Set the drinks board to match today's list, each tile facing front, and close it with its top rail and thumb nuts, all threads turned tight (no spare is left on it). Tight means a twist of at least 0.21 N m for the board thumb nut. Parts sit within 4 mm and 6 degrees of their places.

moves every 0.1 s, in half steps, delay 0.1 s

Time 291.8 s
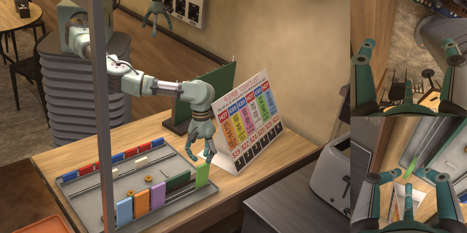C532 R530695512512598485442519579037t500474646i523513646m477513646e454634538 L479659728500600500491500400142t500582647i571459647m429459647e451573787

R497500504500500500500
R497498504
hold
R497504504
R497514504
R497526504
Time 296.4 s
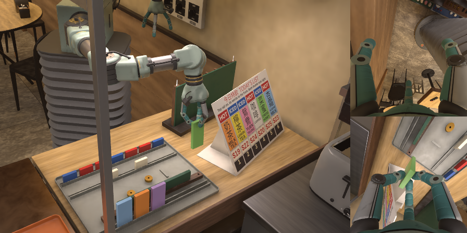C532 R523673538514598485440520577013t500483646i511508644m489508645e446623533 L479659728500600500491500400142t500582647i571459647m429459647e451573787

R457424635504492499500
R459424637504492499500
R463428638504492499500
R468432641504492499500
R476438644504492501500
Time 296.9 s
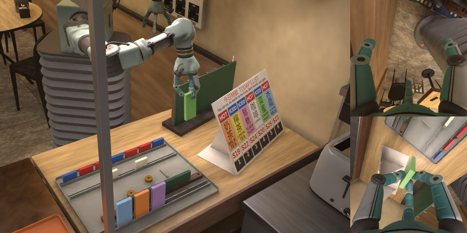C532 R516659563516598488436519574013t500483646i511508644m489508645e448617535 L479660728500600500491500400142t500582647i571459647m429459647e451573787

R483444647504492501500
R493452651504492501500
R503460653504492499500
R513470653
R519478652502496498500
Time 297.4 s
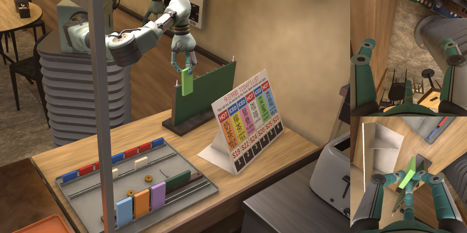C532 R514649591517598491432518571013t500483646i511508644m489508645e461611545 L479660728500600500491500400142t500582647i571459647m429459647e451573787

R526486647e593496604
R528492637502498498500e584498607
R526496614
R521498587
R511498553
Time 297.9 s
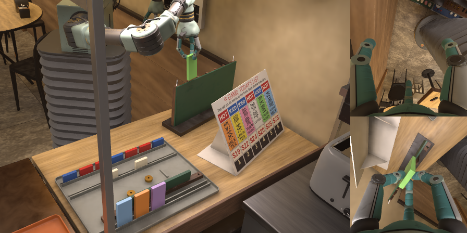C532 R520647619517598492431518570013t500483646i511508644m489508645e478609563 L479660729500600500491500400142t500582647i571459647m429459647e451573787

hold
R499498508
hold
hold
hold
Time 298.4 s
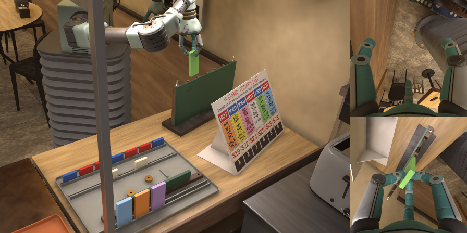C532 R522647625518598493431518570013t500483646i511508644m489508645e481608569 L479660729500600500491500400142t500582647i571459647m429459647e451573787

hold
hold
R496498497
R497500495
hold
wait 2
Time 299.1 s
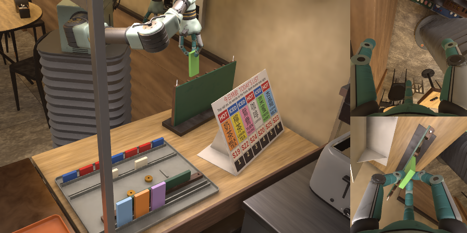C532 R522647625518598493431518570013t500483646i511508644m489508645e481609569 L479660729500600500491500400142t500582647i571459647m429459647e451573787

hold
R497500495504498503500
R495506493508498503500
R495516493508498503500
R495524495
R495522495
R495514493502500500500
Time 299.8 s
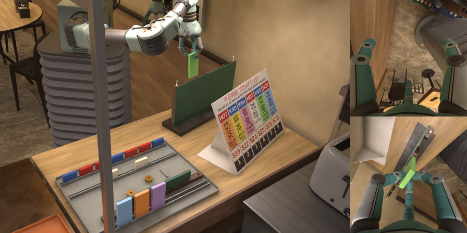C532 R521649625516599496430514570013t500483646i511508644m489508645e481611567 L479660729500600500491500400142t500582647i571459647m429459647e451573787

R496506491
R496502491
R499504494498500502500
R502510498495500503500
R507518505493500507500
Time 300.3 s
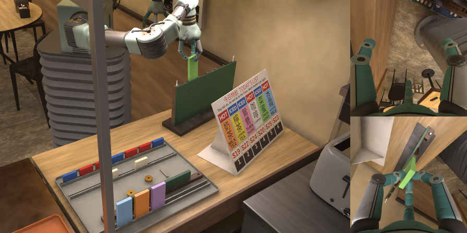C532 R521652623516599497430513570013t500483646i511508644m489508645e480613565 L479660729500600500491500400142t500582647i571459647m429459647e451573787

R510526510490500508500
R509540508494500511500
R505554505
R502564502
R498570500
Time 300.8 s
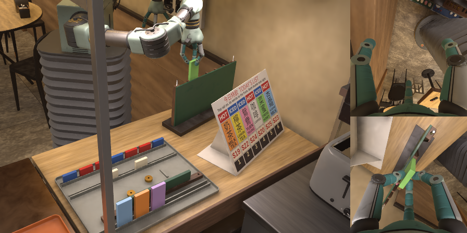C532 R523658625510599493429512569013t500483646i511508644m489508645e483615569 L479660729500600500491500400142t500582647i571459647m429459647e451573787

R498572498
R496568497
R498550498
R496528499
hold
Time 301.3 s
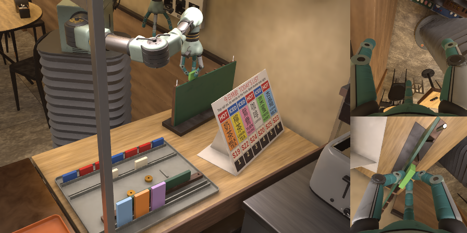C532 R523671625509599493429512569013t500483646i511508644m489508645e483624569 L479660729500600500491500400142t500582647i571459647m429459647e451573787

hold
hold
hold
Rt500502499i500499499m501499499
Rt500501500i501500500m501500500
Rt500498500i501501500m499501500
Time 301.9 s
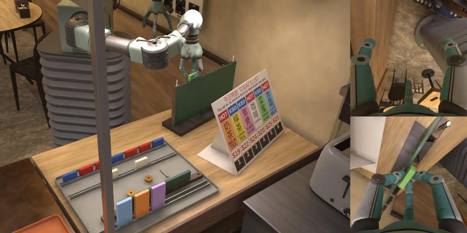C532 R523673625510599493429512569013t500483646i511508644m489508645e483625568 L479660729500600500491500400142t500582647i571459647m429459647e451573787

Rt500497500i503501500m497501500
Rt500497500i503501500m496501500
Rm497501500
Ri503501501m496502501
Rt500499500i504501502m496501501
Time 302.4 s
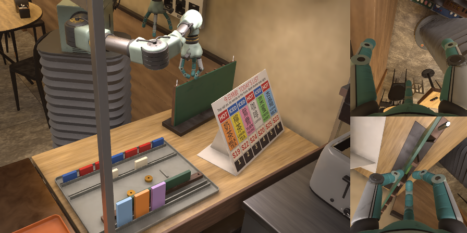C532 R523673625510599493429512569020t500480646i514510644m486510645e483625568 L479660729500600500491500400142t500582647i571459647m429459647e451573787

R498484498t500498500i504501502m496501501
R498460498i503501501m496501501
R492438478i503501501
R479426447
R467432413t500499500m498501500
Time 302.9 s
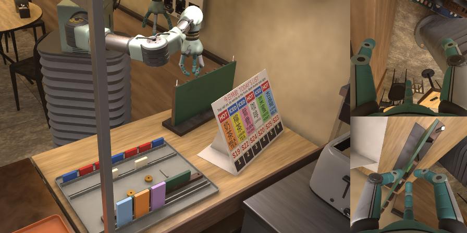C532 R523669624510599493429512569027t500478646i518511646m481511646e483622568 L479660729500600500491500400142t500582647i571459647m429459647e451573787

R456448384e436478413
R451466367500502502500t500498500i501501500e422488403
R448480359
R449492357498504500500i502501500m499500501
R447500356498504500500
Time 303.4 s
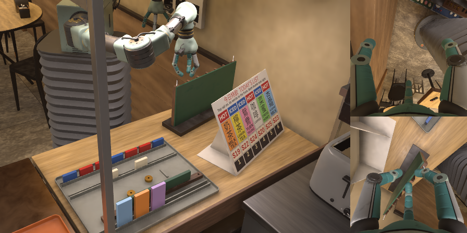C532 R515659601509599493430512570031t500476646i520512647m480512646e471617553 L479660729500600500491500400142t500582647i571459647m429459647e451573787

R446508358498506500500t500499500
R446514358m499500500
R446522358498506500500m499501500
R448530360496506499500
R448536360496506499500t500499501i501501500
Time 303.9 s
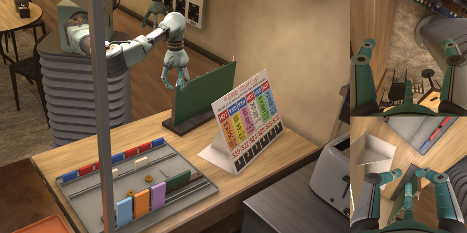C532 R505662574510599492432513572034t500475646i521512647m478512647e449618536 L479660729500600500491500400142t500582647i571459647m429459647e451573787

R450540363496506497500
R450540363496506497500t500499500
R449540365496506497500
R447540364496506499500
R447540364496506499500
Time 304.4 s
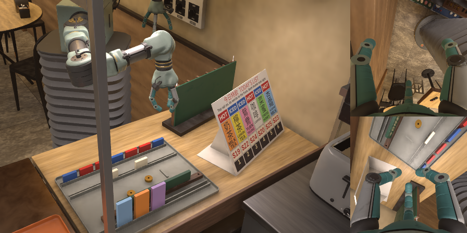C532 R496669550510599490435515574036t500474647i522513647m478513647e428623527 L479659728500600500491500400142t500582647i571459647m429459647e451573787

R447542364496508499500
R449542365496508497500
R449542365
R450540363496506497500
R450540363496506497500
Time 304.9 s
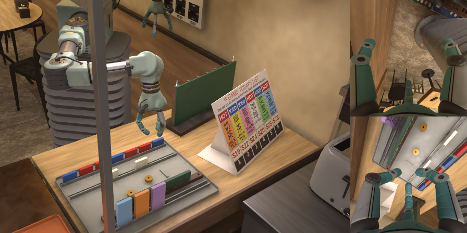C532 R486678522511599488438516577036t500474646i522513647m478513647e411626524 L479659728500600500491500400142t500582647i571459647m429459647e451573787

R449540365496506499500
R449540365496506499500
R449540365
R449540365496504497500
R447540364
